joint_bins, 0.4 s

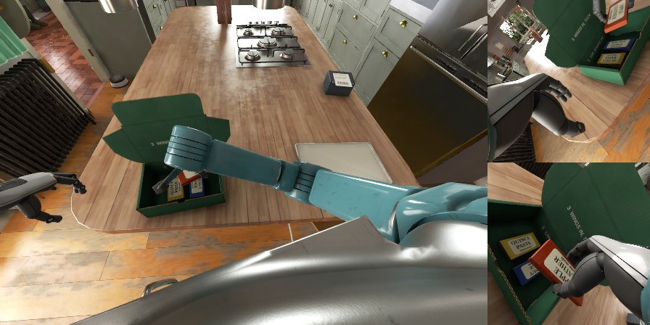R joints 43 2 -59 109 3 -109 44, 418 11 1044, 3 -17 -98, 98 22 -1, 55, tips 15 11 124, 21 81 125, 4 82 125. L joints 49 87 -61 122 76 -42 8, 398 342 1057, 0 0 -100, -87 50 0, 60, tips 15 -9 124, 21 -84 125, 4 -84 126. Torso joints 429. Base. Head -18 55. Camera 102 -22 1475, 55 -18 -82, -31 -95 0

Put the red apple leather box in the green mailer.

159 93 95 65 138 129 190 108 128 128 128 128 128 128 128 128 128 128 128 128 128 127 128 129 160 128 128 128 128 128 128 128 128 128 128 128 128 128 128 128
